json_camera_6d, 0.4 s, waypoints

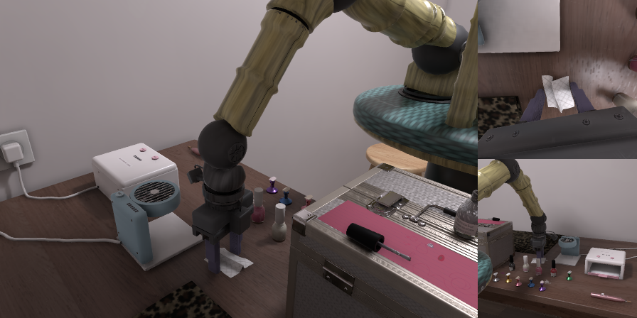R -25 177 655, 0 89 45, 60 -36 71, 50. Camera 461, -1 -90 -44
{"arm": {"position": [-0.025, 0.177, 0.655], "rotation": [-0.800, -0.268, 0.537, 0.600, -0.360, 0.714], "gripper": 0.050}}

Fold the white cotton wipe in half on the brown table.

{"arm": {"position": [-0.027, 0.179, 0.653], "rotation": [-0.800, -0.268, 0.537, 0.600, -0.360, 0.714], "gripper": 0.030}}
